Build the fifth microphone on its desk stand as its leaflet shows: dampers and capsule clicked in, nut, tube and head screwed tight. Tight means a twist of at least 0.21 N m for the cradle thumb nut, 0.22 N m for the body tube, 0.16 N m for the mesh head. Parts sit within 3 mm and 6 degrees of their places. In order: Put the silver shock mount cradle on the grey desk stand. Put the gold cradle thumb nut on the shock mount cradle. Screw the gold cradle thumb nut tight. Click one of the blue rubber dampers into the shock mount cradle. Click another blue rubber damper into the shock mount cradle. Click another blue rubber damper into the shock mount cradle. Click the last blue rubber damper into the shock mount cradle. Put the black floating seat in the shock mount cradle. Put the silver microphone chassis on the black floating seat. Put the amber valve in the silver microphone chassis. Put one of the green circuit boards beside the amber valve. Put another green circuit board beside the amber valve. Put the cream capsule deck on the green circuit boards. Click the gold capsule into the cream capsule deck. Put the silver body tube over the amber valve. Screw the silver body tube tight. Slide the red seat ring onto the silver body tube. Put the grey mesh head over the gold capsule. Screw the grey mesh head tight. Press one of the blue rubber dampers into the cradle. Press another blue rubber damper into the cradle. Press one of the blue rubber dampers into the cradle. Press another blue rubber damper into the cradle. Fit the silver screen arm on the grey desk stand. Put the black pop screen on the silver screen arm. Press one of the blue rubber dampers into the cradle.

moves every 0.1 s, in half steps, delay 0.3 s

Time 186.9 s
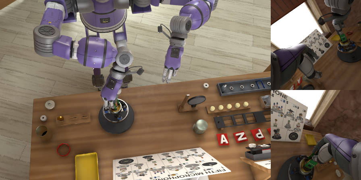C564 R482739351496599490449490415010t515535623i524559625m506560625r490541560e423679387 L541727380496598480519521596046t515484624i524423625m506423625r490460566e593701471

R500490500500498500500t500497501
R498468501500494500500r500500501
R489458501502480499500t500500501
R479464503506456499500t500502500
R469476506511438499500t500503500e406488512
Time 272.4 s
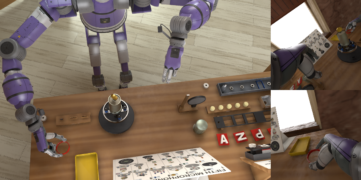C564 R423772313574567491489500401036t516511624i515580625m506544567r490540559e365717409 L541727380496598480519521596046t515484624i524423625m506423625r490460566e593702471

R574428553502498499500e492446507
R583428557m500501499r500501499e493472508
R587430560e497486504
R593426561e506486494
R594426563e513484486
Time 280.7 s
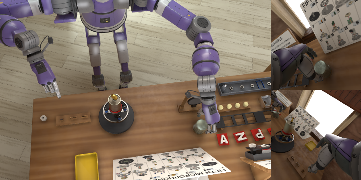C564 R422727363510598481546479414051t515502624i515591626m506544574r490541566e346697438 L587765338500600500460500592069t515495624i524411626m506411625r490460566e580715436

L500520500
hold
hold
hold
hold
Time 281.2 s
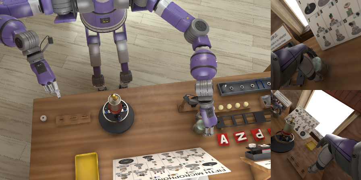C564 R422727363510598481546479414051t515502624i515591626m506544574r490541566e346697438 L587775338500600500460500592069t515495624i524411626m506411625r490460566e578719435

Lt500494500i500504500m500505500
hold
Lt500494500i500504500m500505500
Lt500495500i500505500m500505500
Lt500496500i500505500m500505500
Lt500496500i500505500m500505500
Lt500501500i500505500m500499500
Lt500496500i500502500m500501500
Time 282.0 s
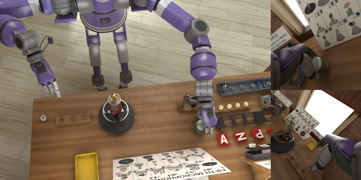C564 R422727363510598481546479414051t515502624i515591626m506544574r490541566e346697438 L587775338500600500460500592056t515488624i524417626m506418625r490460566e578719435

Lt501487499i499505499m500505499r500499498
Lt502478497i499508499m500510498r500500497
L500492500t502478497i499510499m500510498r500500497
L497476499t501478496i499512499m500512498r500500497
L483458502500496500500r500500497e507478505
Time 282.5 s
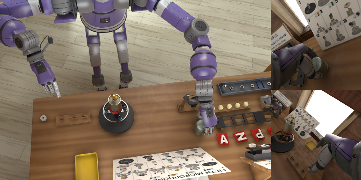C564 R422727363510598481546479414051t515502624i515591626m506544574r490541566e346697438 L587775338500600500460500592052t515487624i524419625m506420625r490460565e578719435

L458442507500488500500r500500497e508472502
L432432512500482500500r500500497
L410430515500476500500
L398430514500472500500r500499497
L391432516502470499500
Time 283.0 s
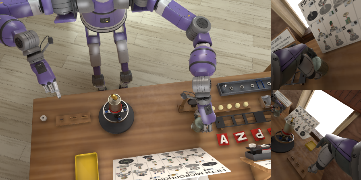C564 R422727363510598481546479414051t515502624i515591626m506544574r490541566e346697438 L581765339500600500455500589051t515486624i524420626m506420625r490460560e580715436

L391434516503468501500e468474454
L389434517501464502500t502478496r500499499
L391434518502464499500
L389434517502464499500
L387434518503462501500e424446432
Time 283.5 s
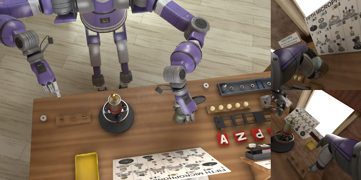C564 R422727363510598481546479414051t515502624i515591626m506544574r490541566e346697438 L552746343500600499431500573051t515486624i524420626m506420625r490458556e574709427

L387434518503462501500e423420442
L391432516502462499500e412408448
Re502500499 L389432517502464499500e403394460
L391434518500466500500e397386474
L390432519500466500500e385388485
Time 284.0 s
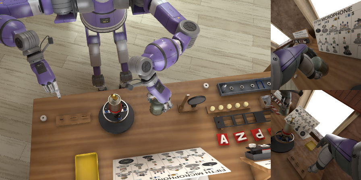C564 R422727363510598481546479414051t515502624i515591626m506544574r490541566e346697438 L524729348500600500411500546051t515486624i524420626m506420625r490458556e555694411

L389434517501468502500e377404496
L391438516501472502500e371418506
L399462516500478500500e384448509
L419500515500484500500e414486501
L450532509e455512493
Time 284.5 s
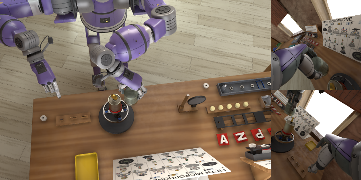C564 R422727363510598481546479414051t515502624i515591626m506544574r490541566e346697438 L495713352500600500402500519051t515486624i524420626m506420625r490458556e525668408

L479546503500496500500e487524489
L496538500e503524489
L500520500501500502500
hold
hold
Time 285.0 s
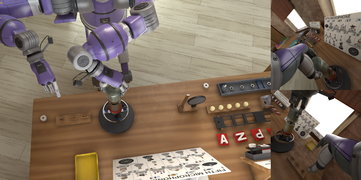C564 R422727363510598481546479414051t515502624i515591626m506544574r490541566e346697438 L484718354501600500401501511051t515486624i524420626m506420625r490458556e514668407

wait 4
L500502500
L500506500
L500510500
L500512500
L500512500
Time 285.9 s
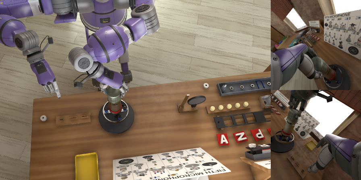C564 R422727363510598481546479414051t515502624i515591626m506544574r490541566e346697438 L484719354500600500401500511051t515486624i524420626m506420625r490458556e514670406

L500512500
L500512500
L500512500
L500512500
L500512500
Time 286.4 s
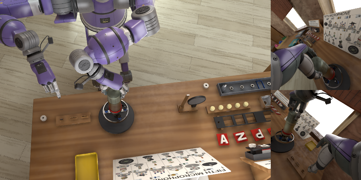C564 R422727363510598481546479414051t515502624i515591626m506544574r490541566e346697438 L484722354500600500401500511051t515486624i524420626m506420625r490458556e515672405

hold
L500500500
hold
Lt500478496r499499500
L500500500
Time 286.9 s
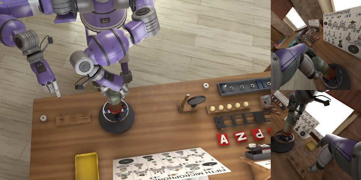C564 R422727363510598481546479414051t515502624i515591626m506544574r490541566e346697438 L484724354500600500401500511051t515486624i524420626m506421625r490458556e515673405

hold
hold
L499504498500546500500e534474513
L499508498500594500500e572458522
L501508502500618500500e599472523
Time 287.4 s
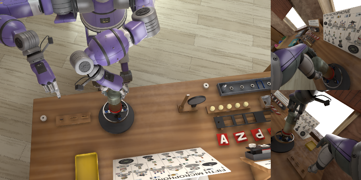C564 R422727363510598481546479414051t515502624i515591626m506544574r490541566e346697438 L484724354500600500401500511051t515486624i524420626m506420625r489457556e515673405

L501508502501620502500e610496522
L499508498503622501500e614512525
L500508500503620501500e610524526
L498508501501618502500e605534529
L498508501501618502500t502479497e591546525
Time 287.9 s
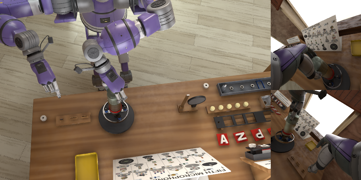C564 R422727363510598481546479414051t515502624i515591626m506544574r490541566e346697438 L483724354500600500441500581051t514486624i524420626m506420625r489457556e538668411

L498508501501616502500e576550522
L500508500501608502500
L500508500501604502500
L500508500501602502500e509554488
L500508500500600500500e488548477
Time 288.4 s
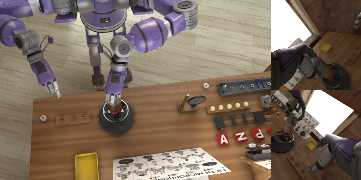C564 R422727363510598481546479414051t515502624i515591626m506544574r490541566e346697438 L483724354501600500538500592051t514486624i524420626m506421625r489457556e558677417

L497508499500608500500e466548466
L498508501503612501500t503479497i499510499m500510498
L498508501503616501500
L498508501503618501500
L498508501502610499500
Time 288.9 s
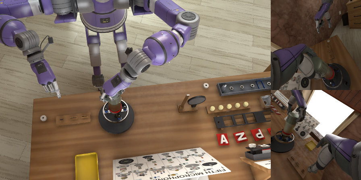C564 R422727363510598481546479414051t515502624i515591626m506544574r490541566e346697438 L483724354501600499594499534051t514486624i524421626m506421625r489457556e556687413

L496508502502604499500
L497508504502570499500
L497508504502532499500
hold
hold
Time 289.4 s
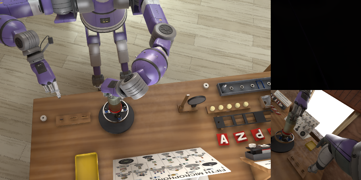C564 R422727363510598481546479414051t515502624i515591626m506544574r490541566e346697438 L483724354500600499582500442051t516487624i524421626m506421625r489457556e529691402

hold
hold
L500500500500500500500
Lt500478496m500509498
hold
